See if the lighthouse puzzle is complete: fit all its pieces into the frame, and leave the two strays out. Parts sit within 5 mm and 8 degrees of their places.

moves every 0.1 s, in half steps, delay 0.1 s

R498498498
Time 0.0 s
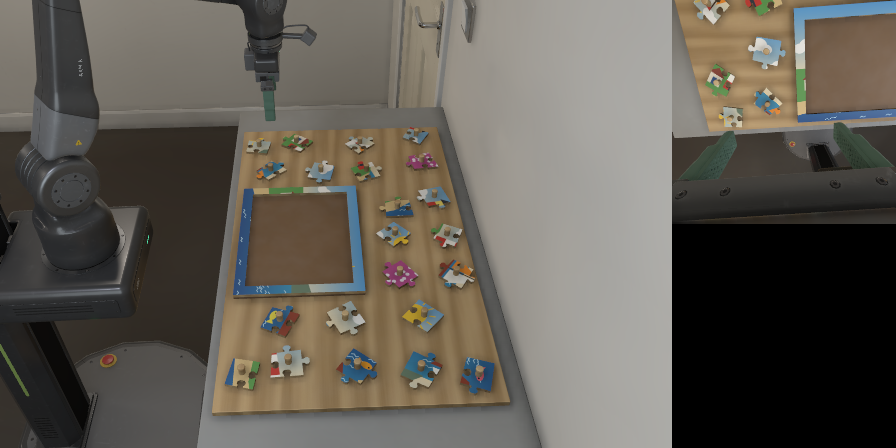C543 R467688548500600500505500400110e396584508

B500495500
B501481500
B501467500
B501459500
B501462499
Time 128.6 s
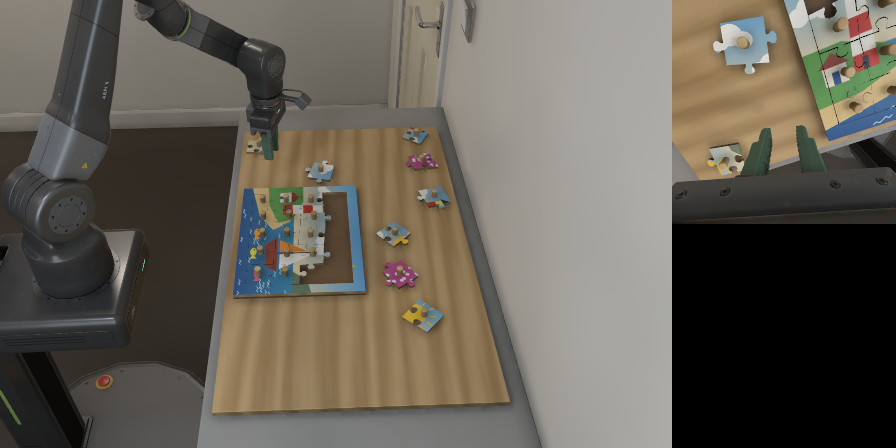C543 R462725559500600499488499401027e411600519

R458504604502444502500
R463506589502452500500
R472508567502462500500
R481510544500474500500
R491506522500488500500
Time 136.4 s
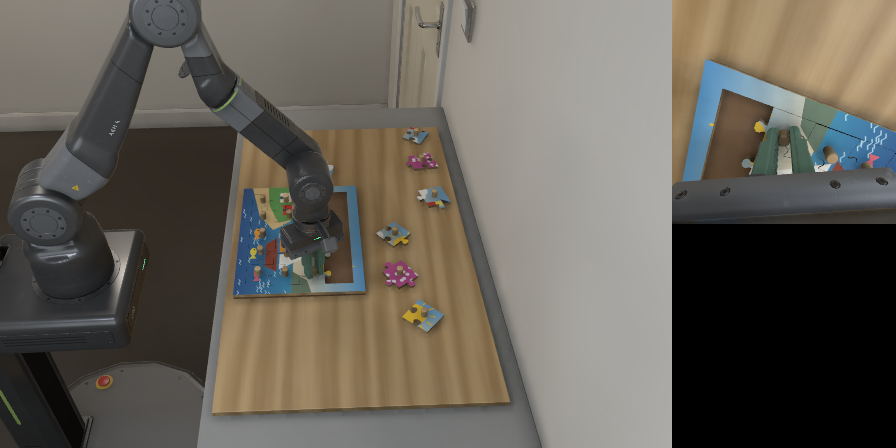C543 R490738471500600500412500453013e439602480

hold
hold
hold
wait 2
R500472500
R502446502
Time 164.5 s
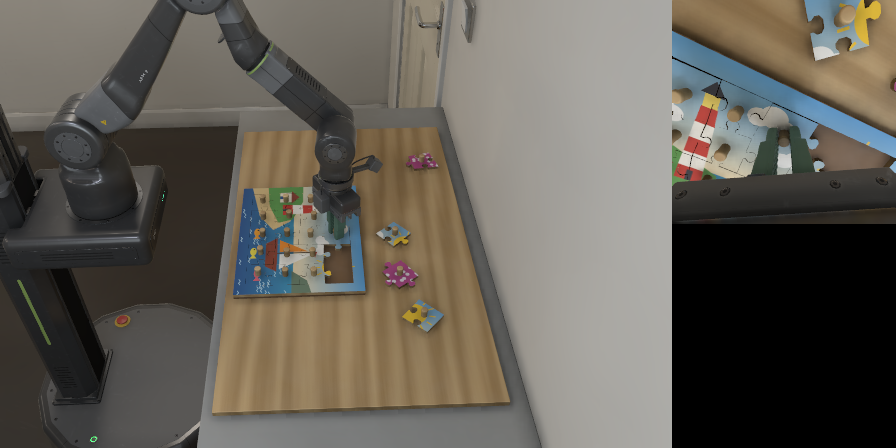C543 R501738500500600500554500416014e446608520

hold
hold
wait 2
R498472500
R502446502
R521438503
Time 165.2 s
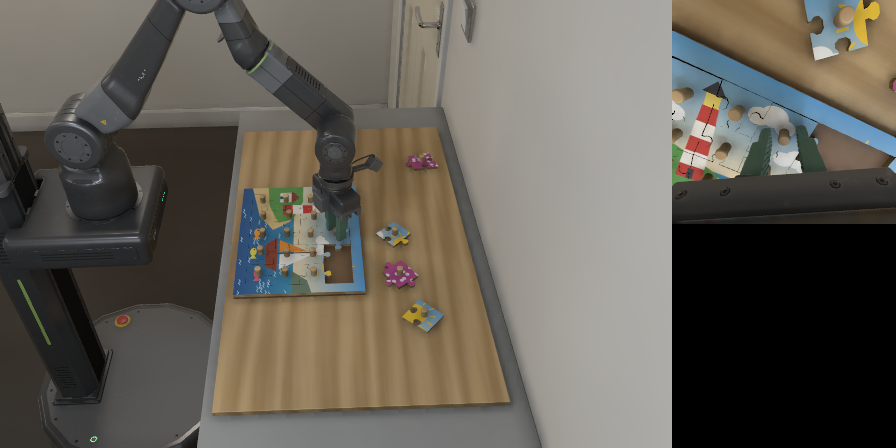C543 R501734500500600500554500416028e442605520

R545448505
R574466505
R590484506
R590496508
R582502507
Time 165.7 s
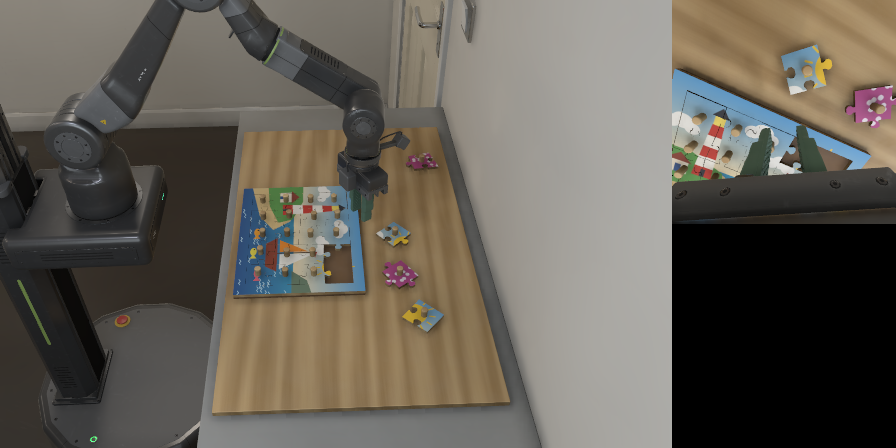C543 R519724501499600500554501416028e449611521

R563510504500500498500
R543516503
R519512503
hold
R498498500
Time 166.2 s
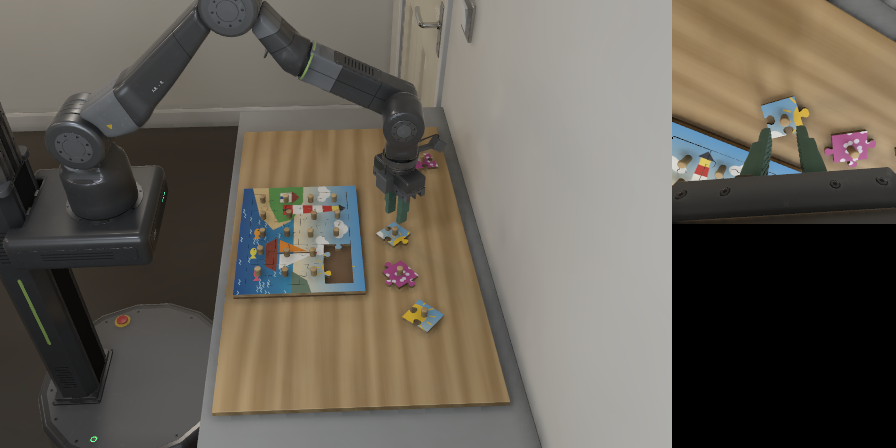C543 R532727502500600500554500416028e456618521

hold
R498502498
R498524498
R498546500
R500550500
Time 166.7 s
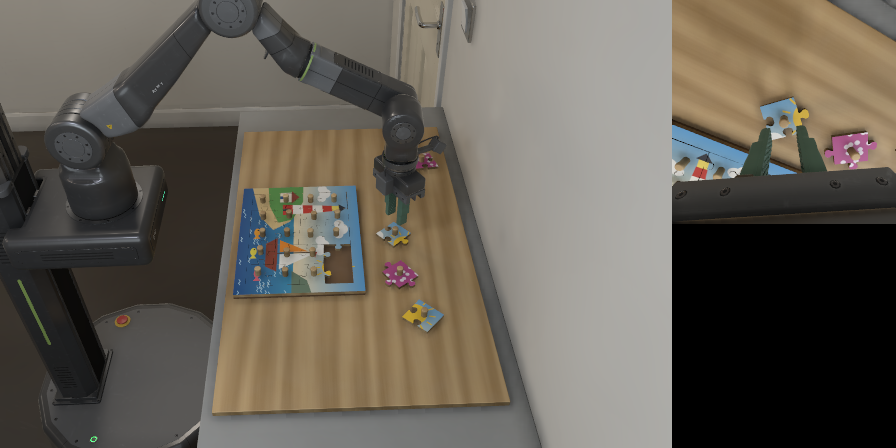C543 R532731502500600500554500416028e458621521

R498538500
R498524500
R498512500
hold
hold
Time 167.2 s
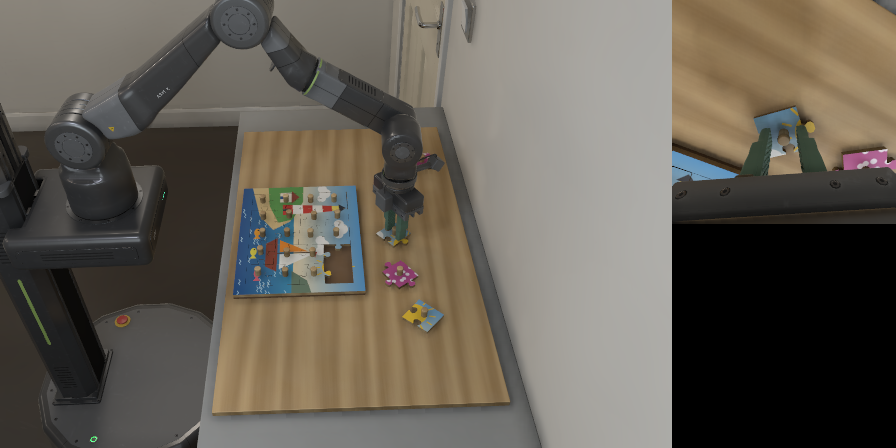C543 R532739502500600500554500416028e461624521

R498498500500500500473
hold
hold
hold
hold
hold
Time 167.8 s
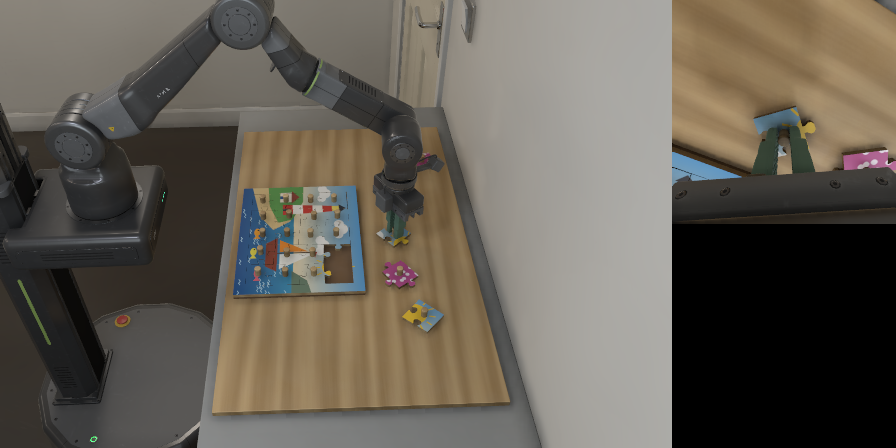C543 R532739502500600500554500416013e461624521

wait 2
R498466500
R494438499500502500500
R476440492500514500500
R458462480500528500500
R440476467500540500500
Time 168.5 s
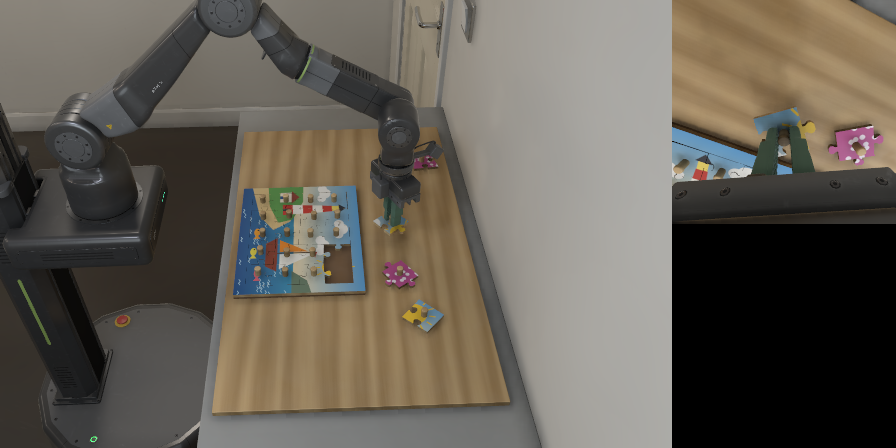C543 R527728499500600500544500410013e454616520

R425484459500550500500
R418492456500556500500
R420498458500556500500
R431502462500548502500
R445506472500536502500
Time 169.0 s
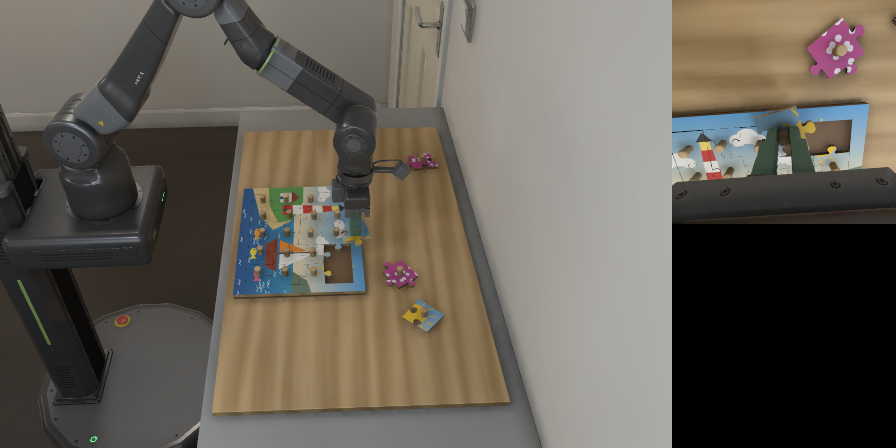C543 R506727488500600500493500400013e443606514

R465512481500524500500
R478520489498514500500
R489534496
R496542501
R498526500
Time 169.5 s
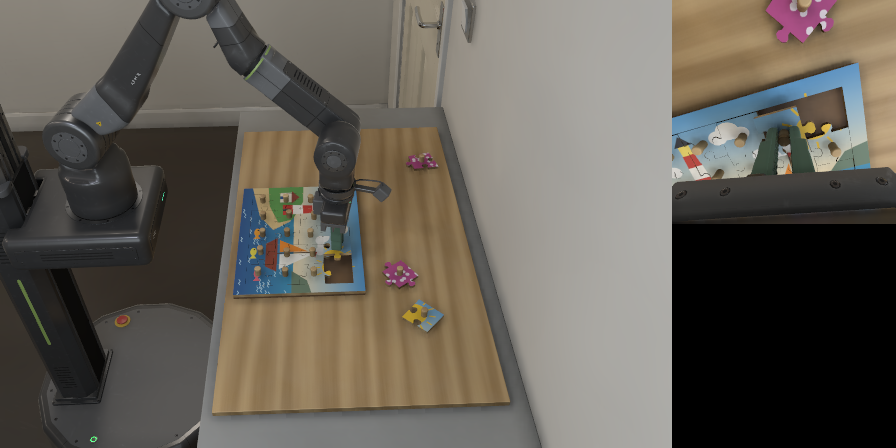C543 R502735486500600500483500401013e445608512

R498506500
hold
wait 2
R498500502
R498502502
R498504500
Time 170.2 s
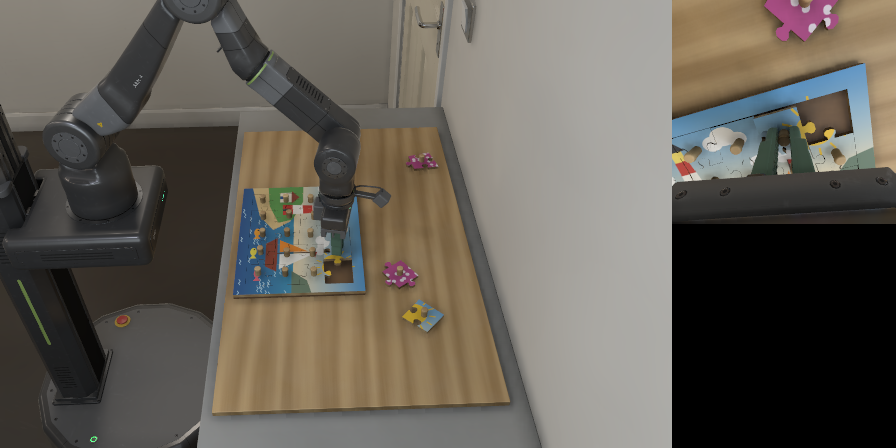C543 R502736486500600500484500401013e445608512

R498508500
R498508500
R498508502
hold
hold
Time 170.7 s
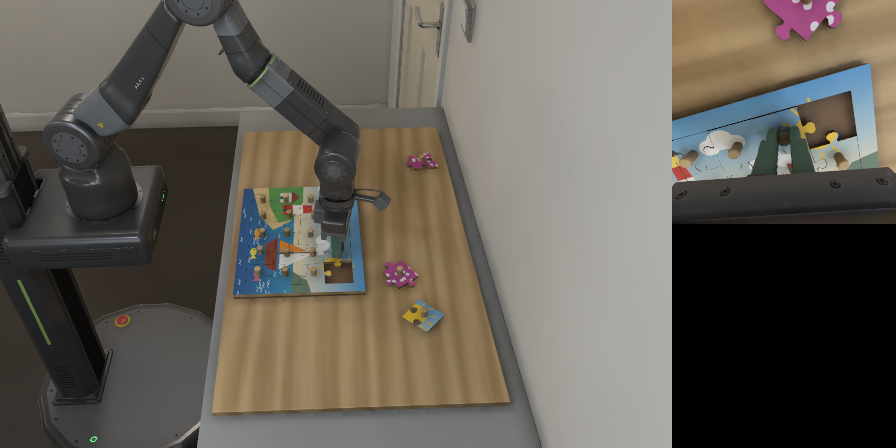C543 R502738486500600500484500401013e447609512

hold
R498498500500500500515
hold
hold
hold
hold
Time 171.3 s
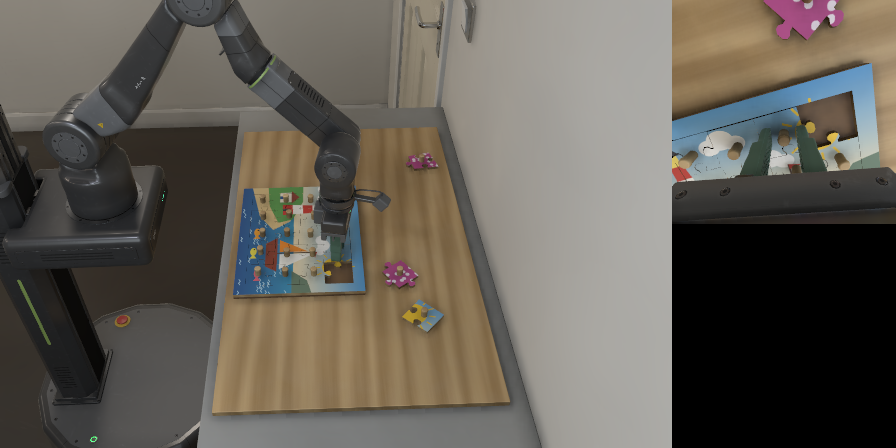C543 R502738486500600500484500401028e447609512

hold
R498472500
R502446498
R516442483500498498500
R533456466500496500500
R551470450500494500500
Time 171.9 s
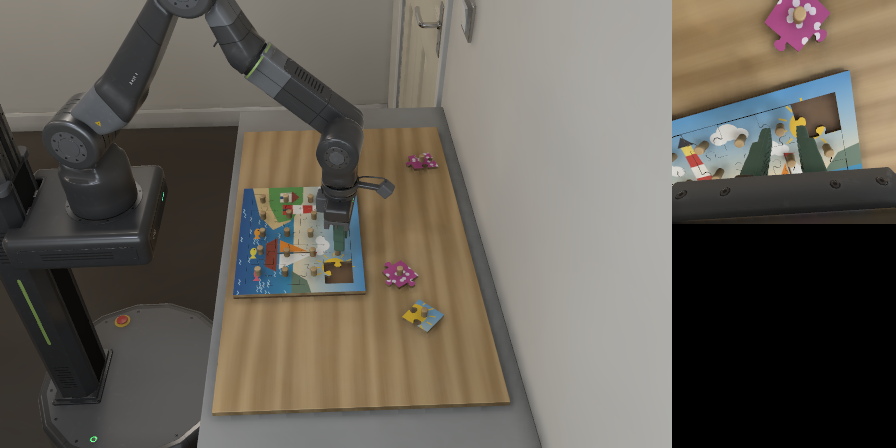C543 R506727482500600500485500401028e443606511

R565480437500490500500
R572488430500488500500
R576494427500490500500
R577498425500490500500
R575500425500488498500
